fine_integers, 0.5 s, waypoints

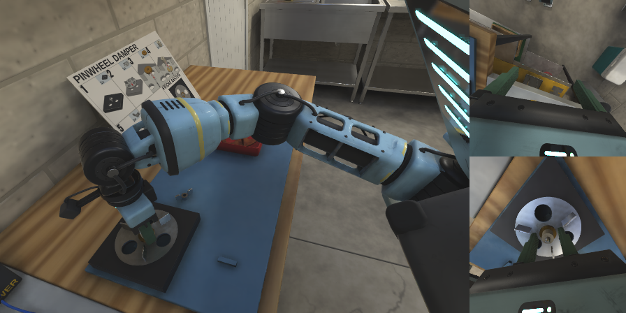R 649 -192 60, 0 1 -100, 75 -66 0, 40. L 422 192 166, 0 0 -100, 0 100 0, 110. Base. Camera 414 64 510, 10 -74 -67, -99 -10 -4
64937,-19224,6026,-28578,-12903,-76,4014,42160,19222,16638,-4,31414,-4,11000,0,0,0

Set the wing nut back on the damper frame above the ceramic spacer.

64940,-19255,7007,-28565,-12884,-65,4063,42156,19224,16647,-4,31414,-4,11000,-7,-4,0
